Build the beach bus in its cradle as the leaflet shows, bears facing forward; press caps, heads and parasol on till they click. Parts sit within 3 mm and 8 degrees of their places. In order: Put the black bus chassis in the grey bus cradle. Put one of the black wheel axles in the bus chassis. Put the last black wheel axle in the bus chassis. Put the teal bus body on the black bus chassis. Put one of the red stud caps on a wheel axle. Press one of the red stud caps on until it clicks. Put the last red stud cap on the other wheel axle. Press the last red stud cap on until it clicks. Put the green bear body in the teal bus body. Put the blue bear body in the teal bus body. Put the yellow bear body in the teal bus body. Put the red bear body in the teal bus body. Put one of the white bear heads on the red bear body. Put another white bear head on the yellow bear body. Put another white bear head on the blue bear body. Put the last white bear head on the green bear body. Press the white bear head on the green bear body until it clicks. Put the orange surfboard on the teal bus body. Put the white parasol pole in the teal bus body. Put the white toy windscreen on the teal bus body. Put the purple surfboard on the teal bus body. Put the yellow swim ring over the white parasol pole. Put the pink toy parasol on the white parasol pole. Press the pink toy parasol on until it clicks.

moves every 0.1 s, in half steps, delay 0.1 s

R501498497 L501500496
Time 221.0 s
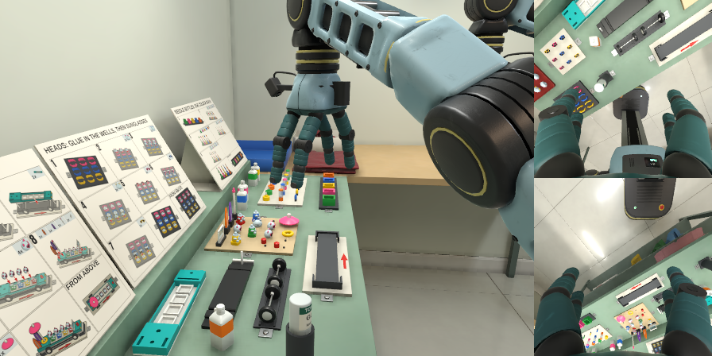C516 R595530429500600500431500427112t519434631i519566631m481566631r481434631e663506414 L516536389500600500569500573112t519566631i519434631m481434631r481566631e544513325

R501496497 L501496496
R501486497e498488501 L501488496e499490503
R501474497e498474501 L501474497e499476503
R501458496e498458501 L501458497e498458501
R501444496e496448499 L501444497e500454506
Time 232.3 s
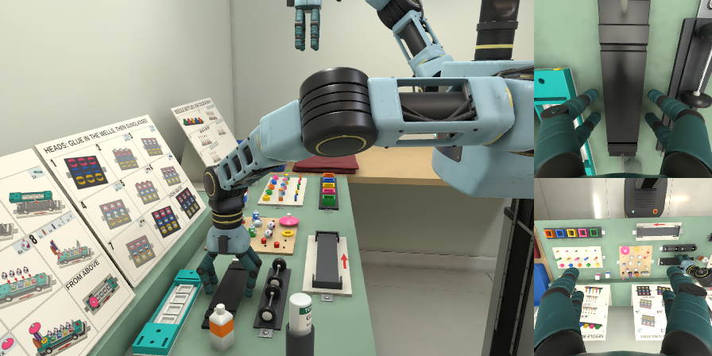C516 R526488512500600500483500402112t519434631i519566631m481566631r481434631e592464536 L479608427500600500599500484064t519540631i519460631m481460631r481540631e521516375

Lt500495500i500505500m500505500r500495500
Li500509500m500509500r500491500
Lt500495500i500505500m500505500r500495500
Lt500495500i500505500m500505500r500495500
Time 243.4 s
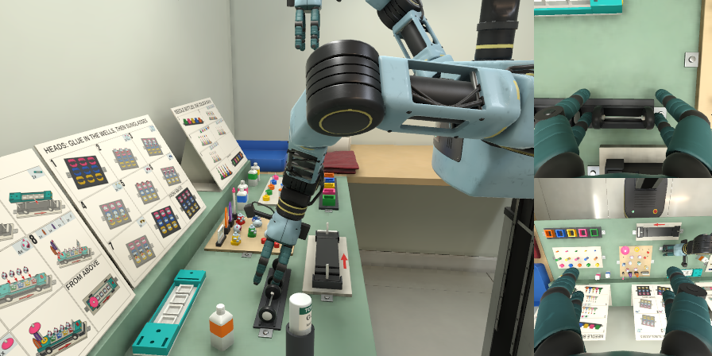C516 R526488512500600500483500402112t519434631i519566631m481566631r481434631e592464536 L499604437470595505516499599081t519548631i519451631m481451631r481550631e522508372

Lt500494500i500508500m500508500r500492500
Lt500490500i500515500m500514500r500485500
Lt500501500i500501500m500501500r500498500
Li500496500
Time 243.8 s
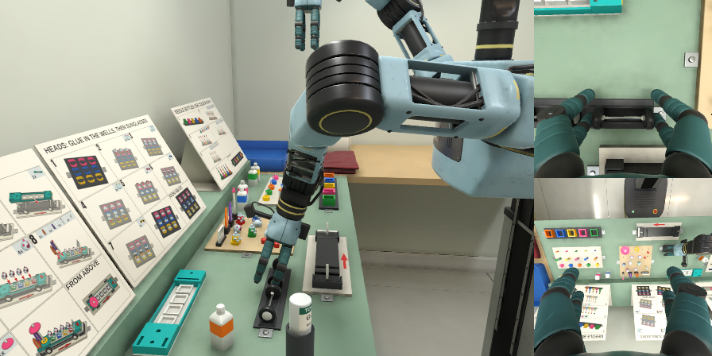C516 R526488512500600500483500402112t519434631i519566631m481566631r481434631e592464536 L499604437470595505516499599064t519541631i519461631m481453631r481547631e522508372

Li500493500
Lr500498500
Lm500502500r500497500
L502492499
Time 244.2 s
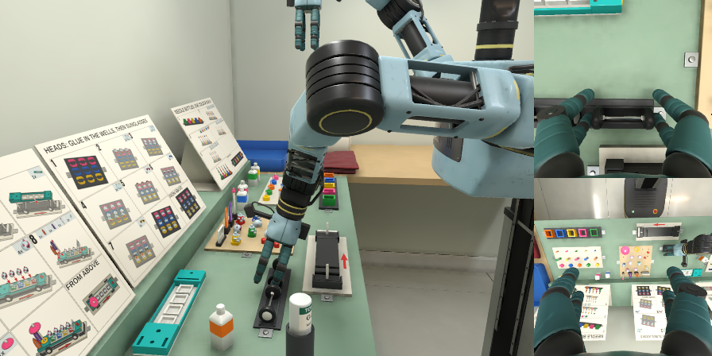C516 R526488512500600500483500402112t519434631i519566631m481566631r481434631e592464536 L499604437470595505516499599076t519547631i519454631m481452631r481548631e522508372

L502480499500504500500
L502464499500512500500m500503500r500497500
L502454499500522500500
L508452506500532500500m500504500r500497500
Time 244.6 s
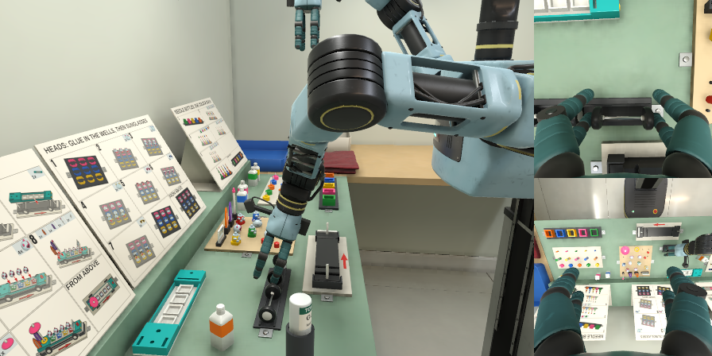C516 R526488512500600500483500402112t519434631i519566631m481566631r481434631e592464536 L499600437470595507521499598076t519547631i519454631m481452631r481547631e523505370

L521460518500540500500
L530470530500544500500m500504501r500496500
L538480540500548500500e501484515
L541488545500548500500
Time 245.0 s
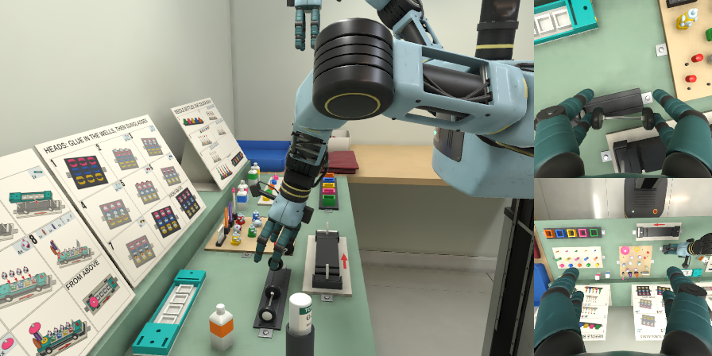C516 R526488512500600500483500402112t519434631i519566631m481566631r481434631e592464536 L503594441472595514544500590077t519547631i519454631m481452631r481547631e524501369

L547494547500548500500m500505500
L550498550500548500500
L551500552500548500500
L551500552500548500500r500495501
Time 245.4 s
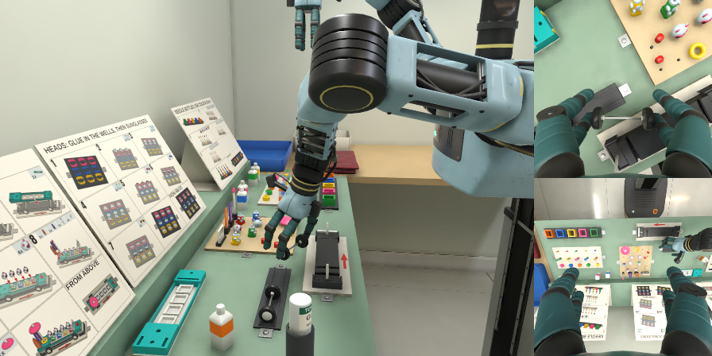C516 R526488512500600500483500402112t519434631i519566631m481566631r481434631e592464536 L511593450477595521568500574077t519547631i519454631m481453631r481548631e524501374

L551498554502548499500
L551498554502548499500m500505500
L549498555502548499500
L549498553500548500500
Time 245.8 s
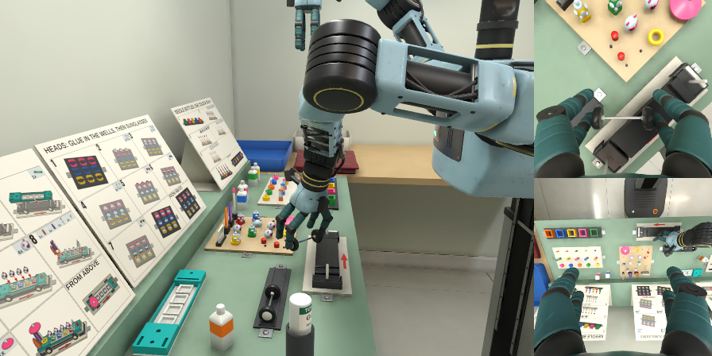C516 R526488512500600500483500402112t519434631i519566631m481566631r481434631e592464536 L520593459484595526586500552077t519547631i519454631m481453631r481548631e523502379

L551500552500548500500m500505501r500494500
L551500552502548499500e501506544
L551500552502548499500
L547502549502548499500m500506500
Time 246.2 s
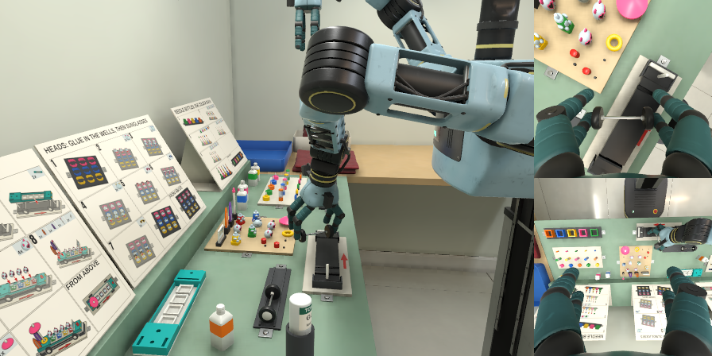C516 R526488512500600500483500402112t519434631i519566631m481566631r481434631e592464536 L528594469492595530597500526077t519547631i519454631m481452631r481547631e523503387

L542504547502546499500
L538510540502546499500m500507500r500494500
L531518533500544500500
L523524524501538502500
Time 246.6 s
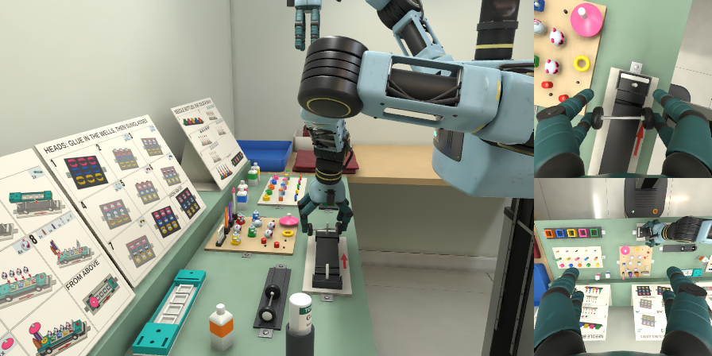C516 R526488513500600500483500402112t519434631i519566631m481566631r481434631e592464536 L535595476500595531600500499077t519547631i519454631m481453631r481547631e523506393

L518526515503530501500
L511522507502520499500
hold
Lm500507500
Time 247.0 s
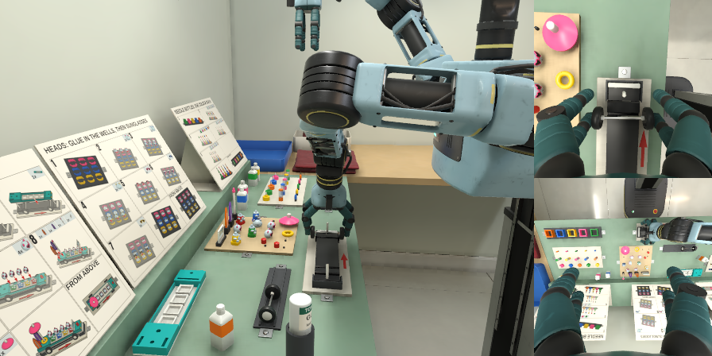C516 R526488513500600500483500402112t519434631i519566631m481566631r481434631e592464536 L537599478505595531599500485077t519547631i519454631m481453631r481547631e523510395

L501500497r500493501
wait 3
L501504497
L501510497m500507501r500492500
L501512497
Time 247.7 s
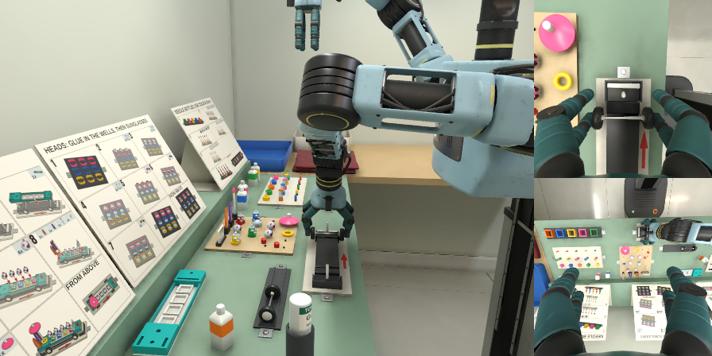C516 R526488512500600500483500402112t519434631i519566631m481566631r481434631e592464536 L537600478505595531599500485077t519547631i519454631m481453631r481547631e523511395

L501512497
L501512497
L501510497m500508500
L502508499
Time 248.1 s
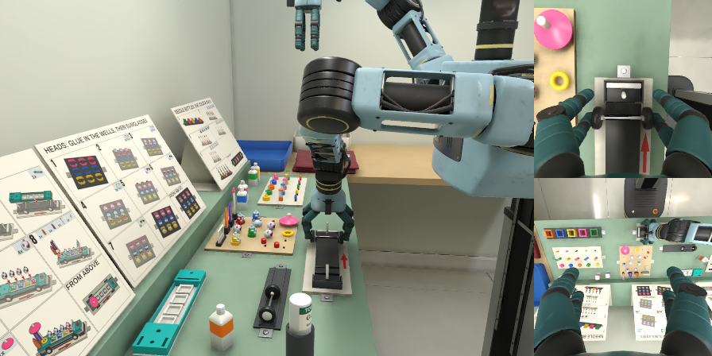C516 R526488513500600500483500402112t519434631i519566631m481566631r481434631e592464536 L537602478505595531599500485077t519547631i519454631m481452631r481547631e523512396

Lm500509500
Lr500492500
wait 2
L501498497t500507500i500493500m500501501r500500501
Lm500499501r500501501
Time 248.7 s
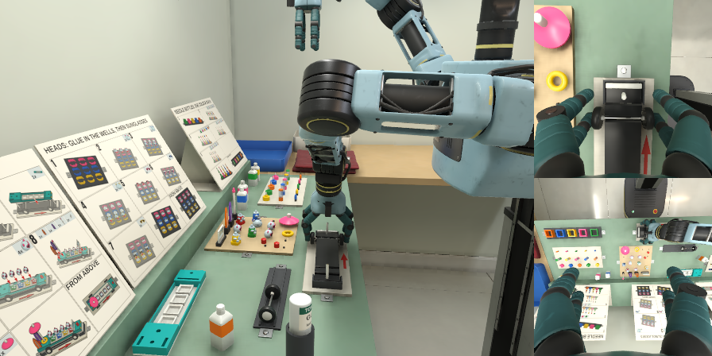C516 R526488512500600500483500402112t519434631i519566631m481566631r481434631e592464536 L537603478505595531599500485077t519547631i519454631m481453631r481547631e523512396

Lm500498501r500502501
Lm500498501r500502501
Lm500497500r500503500
Lm500496499r500504499
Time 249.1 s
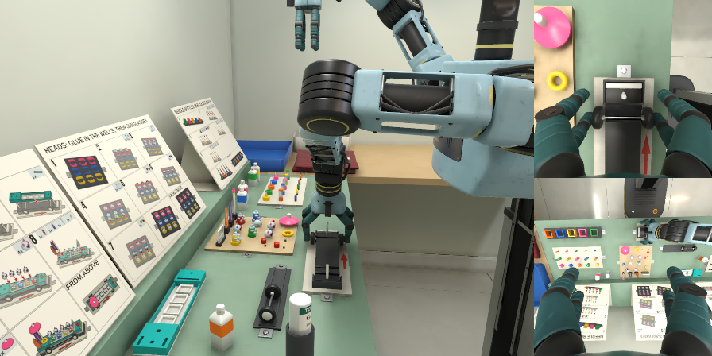C516 R526488513500600500483500402112t519434631i519566631m481566631r481434631e592464536 L537603478505595531599500485090t519553631i519447631m481450632r481550632e523512396

hold
Li500499500
hold
hold
L501480497
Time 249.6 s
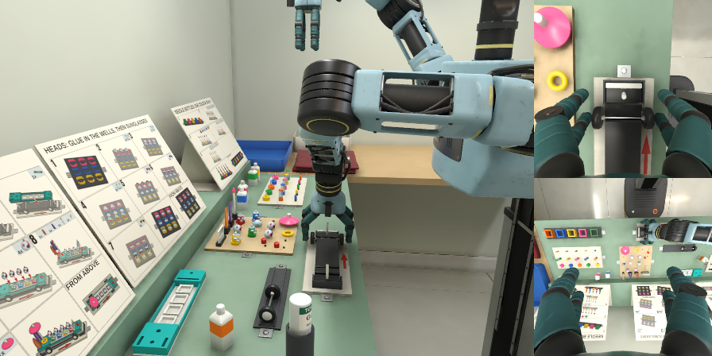C516 R526488513500600500483500402112t519434631i519566631m481566631r481434631e592464536 L537603478505595531599500485091t519553631i519447631m481447631r481553631e523512396

L501462496
L496448489501494502500
L490450478501486502500
L483462466500474500500
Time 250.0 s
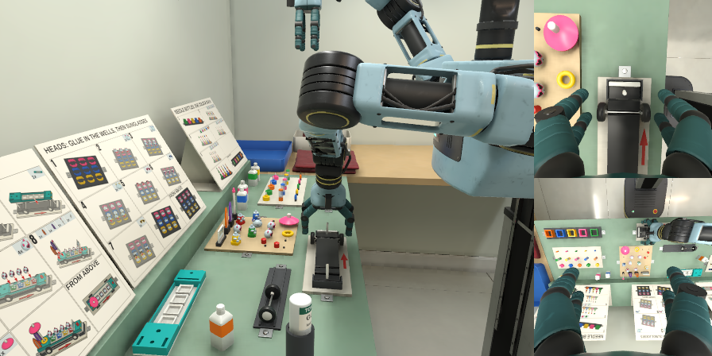C516 R526488513500600500483500402112t519434631i519566631m481566631r481434631e592464536 L536596477503595531599500488091t519554631i519447631m481447631r481554631e523508393

L477478455500464500500
L470492445500458500500e500472460
L464498436500456500500
L462498429500454500500
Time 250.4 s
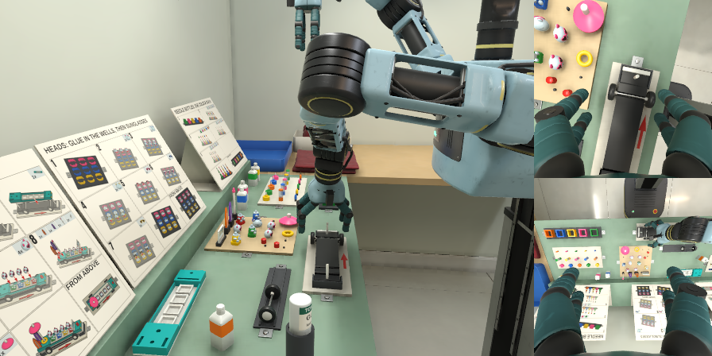C516 R526488512500600500483500402112t519434631i519566631m481566631r481434631e592464536 L531593469496595531600500510091t519554631i519447631m481447631r481554631e523503386

L460498425498454501500
L458498424498454501500
L457500422497454499500
L457500422500454500500
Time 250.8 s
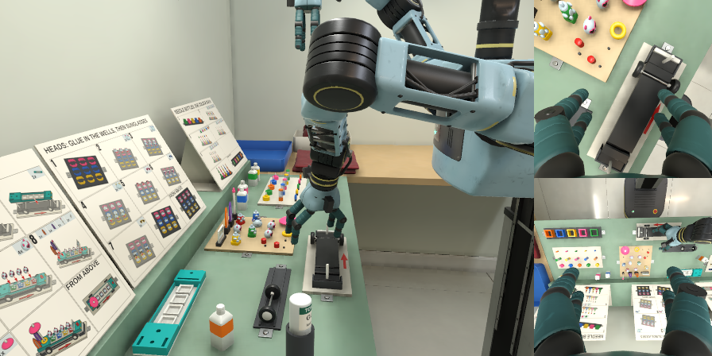C516 R526488512500600500483500402112t519434631i519566631m481566631r481434631e592464536 L523593456488595529593500536091t519554631i519447631m481447631r481554631e523501375

L458500424500454500500
L458500426500454500500e513492447
L458500426498454501500e513496448
L458500424498454501500e514512440
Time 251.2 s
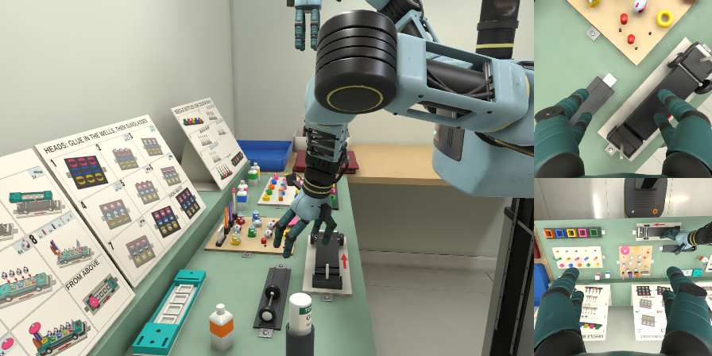C516 R526488512500600500483500402112t519434631i519566631m481566631r481434631e592464536 L516593444481595526580500560091t519554631i519447631m481447631r481554631e525500365

L458500424498454501500e515522435
L458500424498454501500e517528434
L458500424498454501500e519532436
L456500424498454501500e520528444
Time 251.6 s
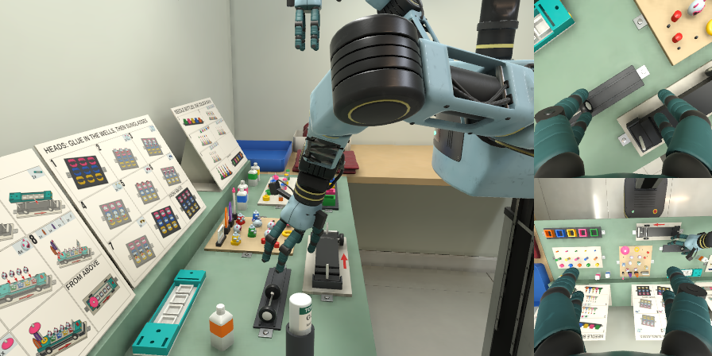C516 R526488512500600500483500402112t519434631i519566631m481566631r481434631e592464536 L508593431475595519561500579091t519554631i519447631m481447631r481554631e528504353

L457500426498454501500
L457500428500454500500
L461500431500454500500e521516463
L466502440498456501500e515524471
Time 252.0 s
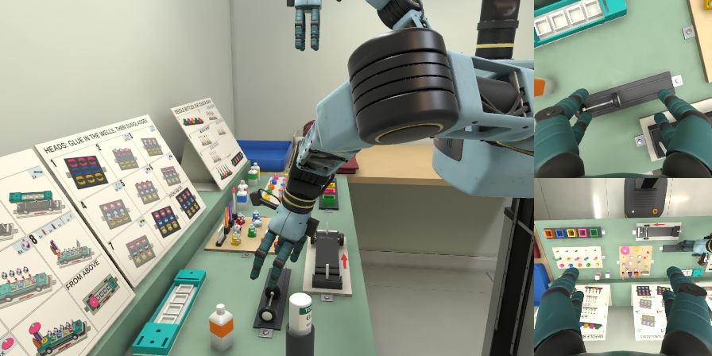C516 R526488512500600500483500402112t519434631i519566631m481566631r481434631e592464536 L501593418472595512538500592091t519554631i519447631m481447631r481554631e532507345

L472506451498460501500e511524477
L478512463498468501500
L485518471500476500500
L491514482
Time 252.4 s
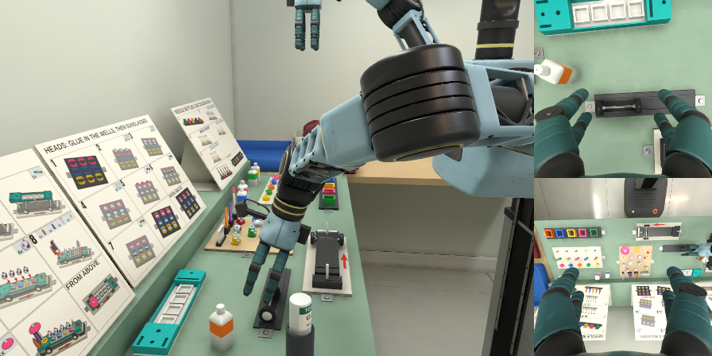C516 R526488512500600500483500402112t519434631i519566631m481566631r481434631e592464536 L496596410470595505518500598091t519554631i519447631m481447631r481554631e534510342

hold
hold
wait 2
L501510502
L499520504501498502500
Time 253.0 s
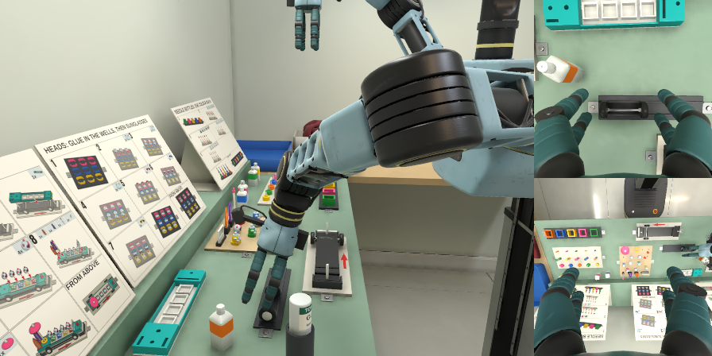C516 R526488512500600500483500402112t519434631i519566631m481566631r481434631e592464536 L495597410470595505516500599091t519554631i519447631m481447631r481554631e534511342

L501528502
L501530502
L502530499
L502528499
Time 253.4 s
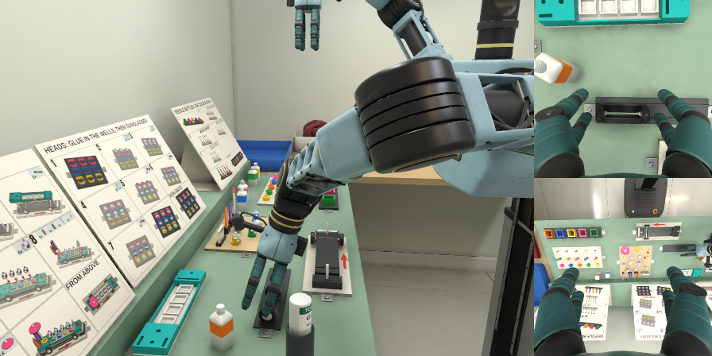C516 R526488512500600500483500402112t519434631i519566631m481566631r481434631e592464536 L495601410469595505515500599091t519554631i519447631m481447631r481554631e533513343

L502520499
hold
L502502499
Lt500495500i500504500m500505500r500495500
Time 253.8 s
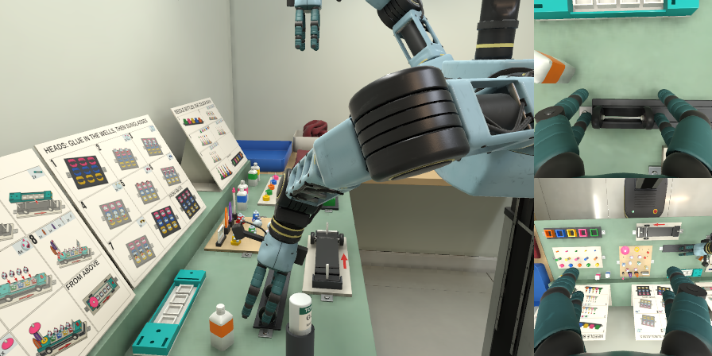C516 R526488512500600500483500402112t519434631i519566631m481566631r481434631e592464536 L495604410469595505515500599091t519554631i519447631m481447631r481554631e532515344

hold
Lt500495500i500504500m500505500r500495500
Lt500497500i500504500m500504500r500496500
Lt500497500i500504500m500504500r500495500
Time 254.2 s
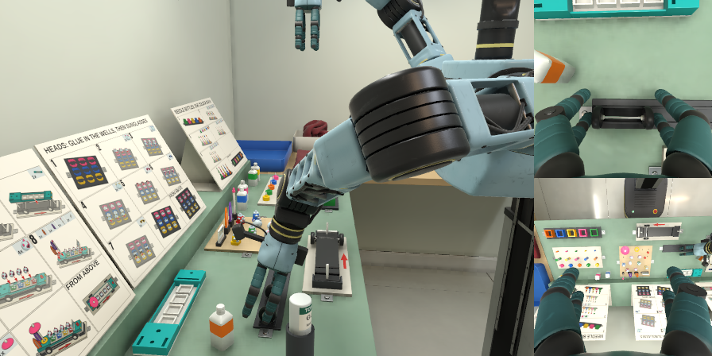C516 R526488512500600500483500402112t519434631i519566631m481566631r481434631e592464536 L495604410469595505515500599081t519548631i519451631m481452631r481549631e532515344

Lt500493501i500510501m500511501r500489501
Lt500489500i500516500m500518500r500482500
Lt500501500i500499500m500501500r500499500
Li500494499
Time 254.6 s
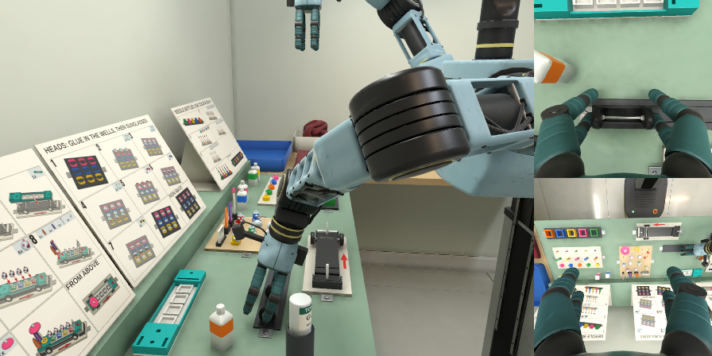C516 R526488512500600500483500402112t519434631i519566631m481566631r481434631e592464536 L495604410469595505515500599062t519540631i519462632m481453631r481547631e532515344

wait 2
Lm500502500r500498500
hold
L502492499m500503500r500497500
L502480499500496500500
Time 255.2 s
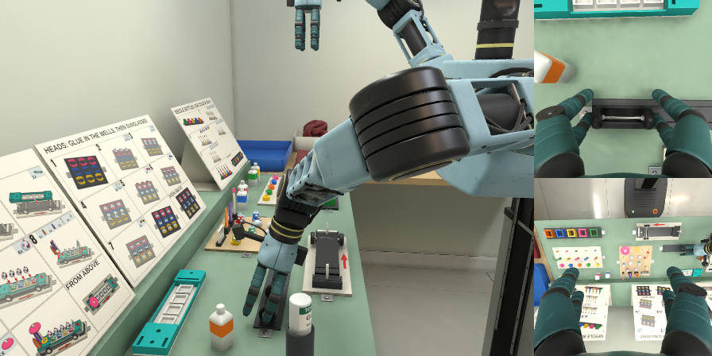C516 R526488512500600500483500402112t519434631i519566631m481566631r481434631e592464536 L495604410469595505515500599076t519546631i519454631m481452631r481548631e532515344

L503466501500488500500
L503454501500478500500m500503500
L503446503500468500500m500504500r500497501
L506440504498460501500r500496501e494472513
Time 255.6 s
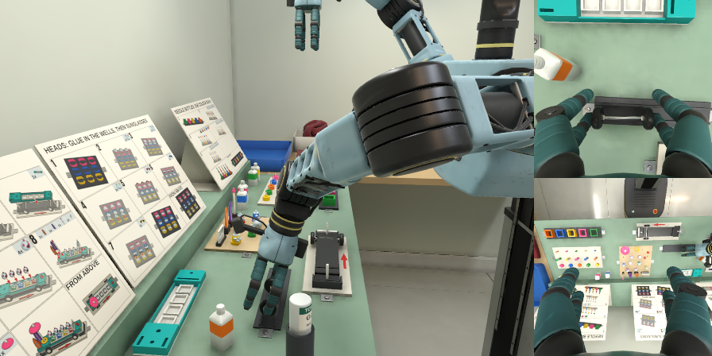C516 R526488512500600500483500402112t519434631i519566631m481566631r481434631e592464536 L495599410469595503508500600076t519546631i519454631m481452631r481548631e533512343

L514444510497454499500
L523450517499452498500
L534464524500452500500
L542476528500452500500r500495500
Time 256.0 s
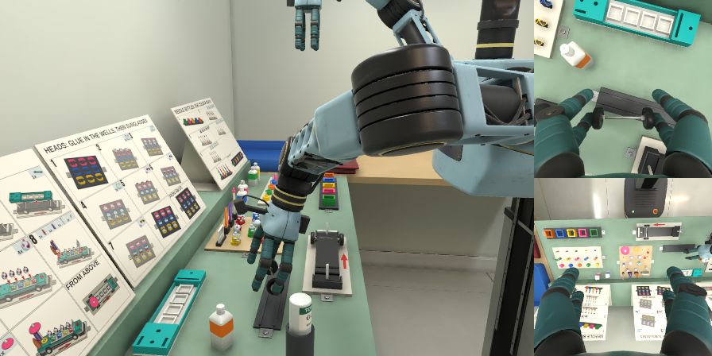C516 R526488512500600500483500402112t519434631i519566631m481566631r481434631e592463536 L497590412470595494481500598076t519546631i519453631m481453631r481548631e531508347

L548486532500452500500m500504501
L553492536500452500500
L558496539499452498500m500505501r500495500
L561498540500452500500e476498564
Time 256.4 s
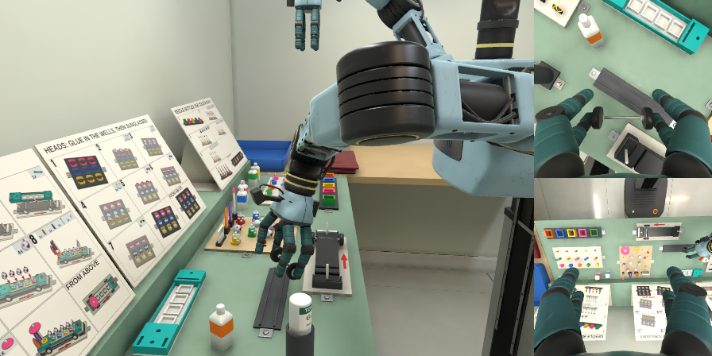C516 R526488512500600500483500402112t519434631i519566631m481566631r481434631e592463536 L505587417472595486455500589076t519546631i519453631m481452631r481547631e527508355

L561500540499452498500m500506500e478502563
L561500540500452500500
L561500540500452500500
L561502540500452500500m500506500
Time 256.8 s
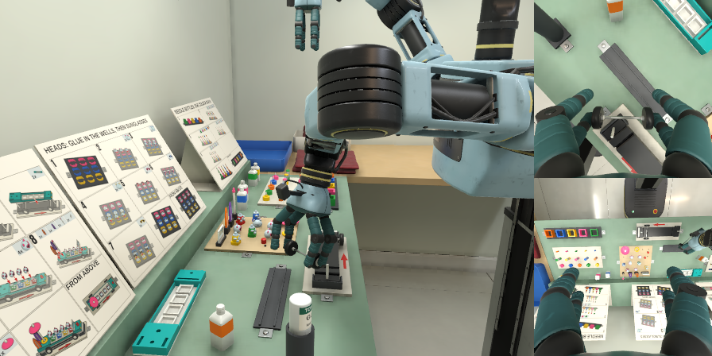C516 R526488512500600500483500402112t519434631i519566631m481566631r481434631e592464536 L515587424477595479432500573076t519546631i519453631m481453631r481547631e523509365

L556504537500452500500
L550512533501452497500r500494500
L542520528501452497500
L536530523502454499500
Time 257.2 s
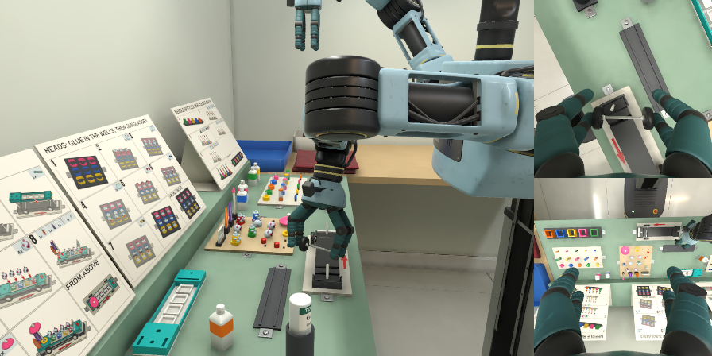C516 R526488512500600500483500402112t519434631i519566631m481566631r481434631e592464536 L525589431485595473412500548076t519546631i519453631m481453631r481547631e522512374

L528538518500454500500m500506500
L521542512500456500500
L513542506500462500500
L507536502502472499500m500507501r500493500
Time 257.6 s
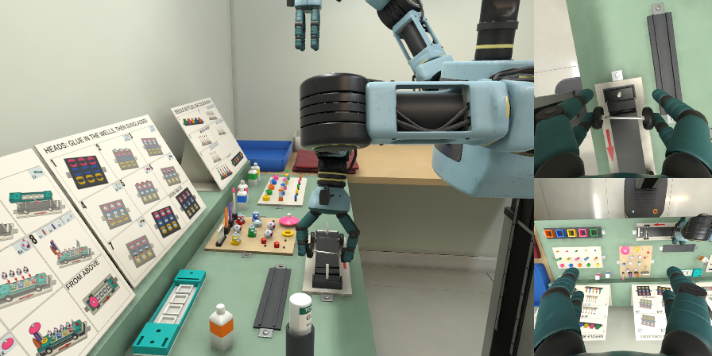C516 R526488512500600500483500402112t519434631i519566631m481566631r481434631e592464536 L529595433492595470404501526076t519546631i519453631m481453631r481547631e521518379

L504526499502480499500
L502514499
hold
hold
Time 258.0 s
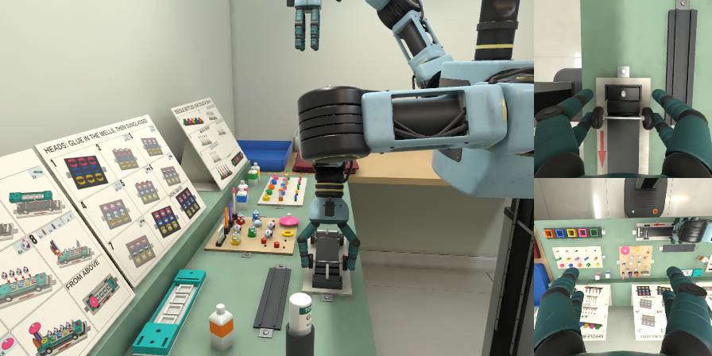C516 R526488512500600500483500402112t519434631i519566631m481566631r481434631e592464536 L530599433496595469401501515076t519546631i519453631m481453631r481547631e521520379

Lr500493501
hold
L501500497m500508500
L501504497
L501508496501500502500
